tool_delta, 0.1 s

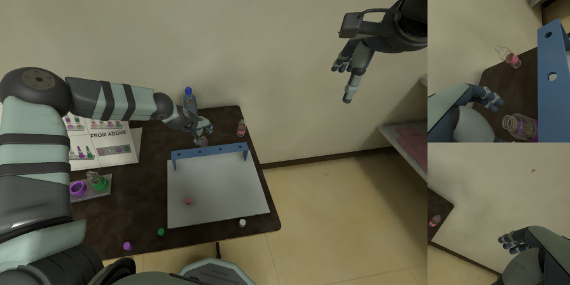R 243 210 310, 0 100 0, 22 0 97, 81, tips 13 -10 103, 18 89 104, 3 90 105, -11 90 102. L -42 558 460, -1 100 1, -58 0 -81, 55, tips 13 -6 104, 20 -73 105, 6 -74 105, -8 -34 55. Base. Head 13 52. Camera 650, 0 79 61, 100 0 0

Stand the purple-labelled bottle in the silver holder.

R500500500500500500500 L501499515500500500480t500488500i500510500m500511500 B500500500
